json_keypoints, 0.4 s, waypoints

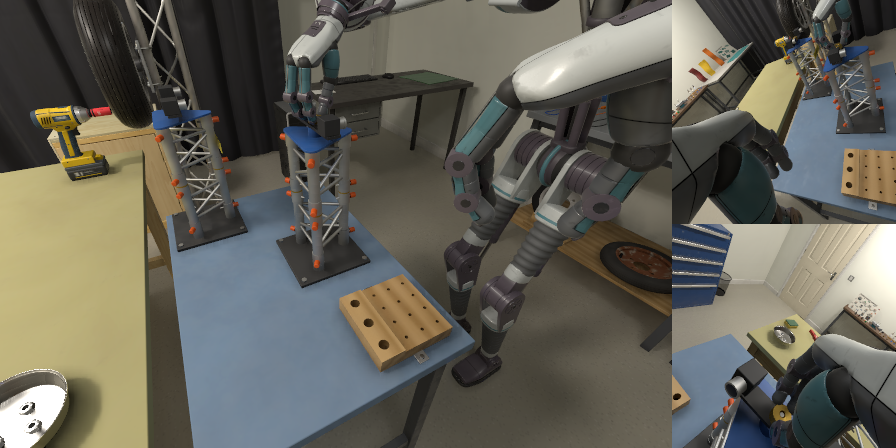R 604 -96 1088, 4 3 -100, 90 42 5, 17, tips 21 37 153, 34 75 154, 9 74 154. L 562 380 1134, 0 0 -100, -70 71 0, 48, tips 21 -24 153, 34 -92 155, 10 -93 155. Base. Camera 797 528 1283, -29 -75 -60, -93 36 -1
{"right": {"points": [599.4, -100.0, 1208.2, 587.3, -104.1, 1087.4, 621.0, -88.3, 1089.2], "thumb": [21.1, 37.1, 152.7], "index": [34.0, 75.3, 154.1], "middle": [8.6, 74.4, 154.3]}, "left": {"points": [561.9, 380.0, 1253.6, 537.7, 404.0, 1133.6, 585.5, 355.3, 1133.7], "thumb": [21.1, -23.7, 153.5], "index": [34.1, -91.9, 154.7], "middle": [9.6, -92.8, 154.6]}, "base": [0.0, 0.0, 0.000]}

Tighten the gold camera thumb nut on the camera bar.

{"right": {"points": [598.8, -95.7, 1208.1, 594.1, -95.9, 1087.7, 616.7, -97.0, 1088.9], "thumb": [22.0, 47.6, 149.9], "index": [33.0, 70.7, 153.3], "middle": [9.1, 68.9, 152.1]}, "left": {"points": [562.0, 380.4, 1253.6, 537.7, 404.5, 1133.5, 585.9, 355.4, 1133.6], "thumb": [21.0, -23.8, 153.5]}, "base": [-0.1, 0.0, 0.000]}
